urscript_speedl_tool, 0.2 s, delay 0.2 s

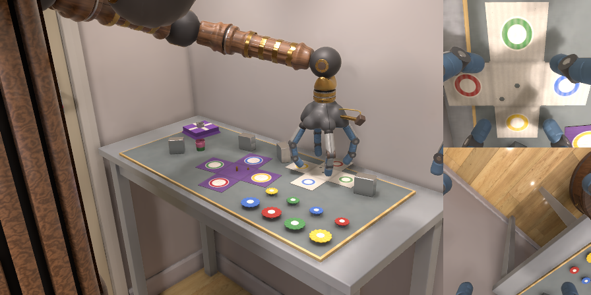R 423 356 620, 0 100 0, -65 0 76, 195, tips 0 -110 179, 109 0 179, 0 109 179, -109 0 179. L 255 548 1168, 0 100 0, 0 0 -100, 112, tips 0 66 179, 66 0 179, 0 -66 179, -65 0 179. Camera 598, -3 39 92, 100 7 0

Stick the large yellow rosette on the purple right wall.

speedl(in_tool([0.000, 0.000, 0.000, 0.00, 0.00, 0.00]), a=5) # right
rq_move(0) # right
set_thumb([0.000, 0.000, 0.000]) # right
set_index([0.000, 0.000, 0.000]) # right
set_middle([0.000, 0.000, 0.000]) # right
set_ring([0.000, 0.000, 0.000]) # right
speedl(in_tool([0.001, -0.004, 0.080, 0.00, 0.00, 0.00]), a=5) # left
rq_move(108) # left
set_thumb([0.000, 0.000, 0.000]) # left
set_index([0.000, 0.000, 0.000]) # left
set_middle([0.000, 0.000, 0.000]) # left
set_ring([0.000, 0.000, 0.000]) # left
